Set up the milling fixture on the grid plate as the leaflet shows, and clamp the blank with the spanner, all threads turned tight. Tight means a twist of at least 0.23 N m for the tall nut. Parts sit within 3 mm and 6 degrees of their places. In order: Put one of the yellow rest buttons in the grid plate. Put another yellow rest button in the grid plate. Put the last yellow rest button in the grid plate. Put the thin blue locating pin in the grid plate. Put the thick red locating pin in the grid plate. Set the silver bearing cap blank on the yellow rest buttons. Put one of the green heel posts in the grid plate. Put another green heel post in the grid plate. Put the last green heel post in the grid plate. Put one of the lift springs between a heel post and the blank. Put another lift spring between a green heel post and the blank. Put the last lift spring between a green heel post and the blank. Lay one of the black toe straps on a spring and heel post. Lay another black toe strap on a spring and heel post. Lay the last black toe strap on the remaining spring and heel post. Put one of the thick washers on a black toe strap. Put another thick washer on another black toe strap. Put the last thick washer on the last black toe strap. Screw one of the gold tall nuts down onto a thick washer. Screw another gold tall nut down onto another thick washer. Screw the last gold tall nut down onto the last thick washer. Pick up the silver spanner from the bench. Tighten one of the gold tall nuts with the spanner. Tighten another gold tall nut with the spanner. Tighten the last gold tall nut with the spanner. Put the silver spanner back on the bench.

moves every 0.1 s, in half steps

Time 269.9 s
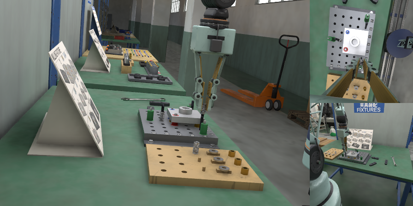C513 R547563538500600500599500510016e601376560

R500546500
R500550500
R502546500
R500534500
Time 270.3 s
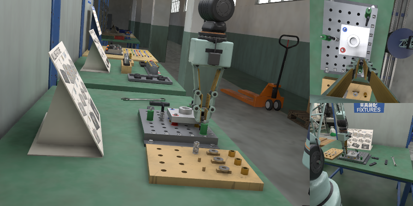C513 R547574538501600500599499510016e594383557

R500522500
R500510500
hold
hold
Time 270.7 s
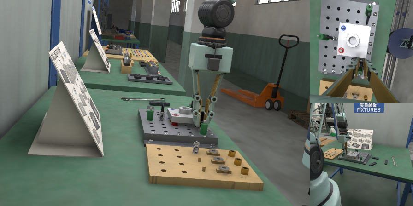C513 R547577538500600500599500510016e592385557

R500500500500500500510
R500500500500500500508
hold
hold
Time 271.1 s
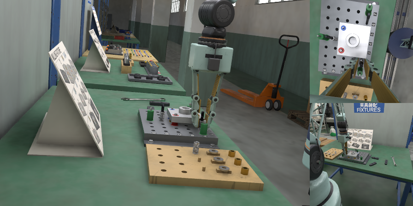C513 R547577538500600500599500510024e592385557

hold
hold
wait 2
R500478500
R500454500
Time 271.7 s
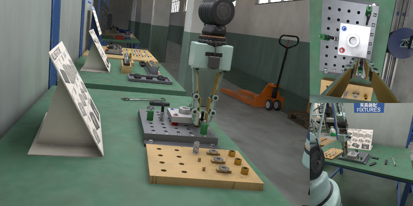C513 R547574537500600500599500510024e593384557

R502438502
R500438496
R494448468
R489462437502500498507
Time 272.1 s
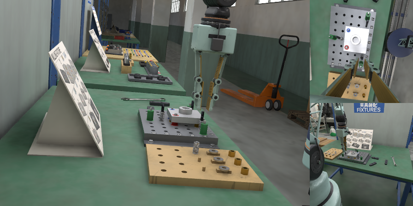C513 R547562535499600499600501510024e602376559

R481482413
R481492401
R480500397
R480504397
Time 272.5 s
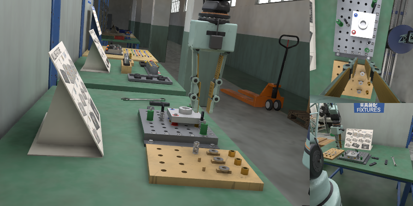C513 R542559512501600502599499510031e603379548

R481510399
R483520401496500502500
R486538419
R489550439
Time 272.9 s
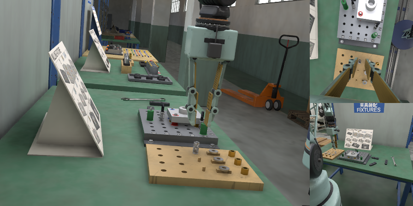C513 R538565493501600502600499510031e600388535

R492548466
R497536486
R500520500
hold
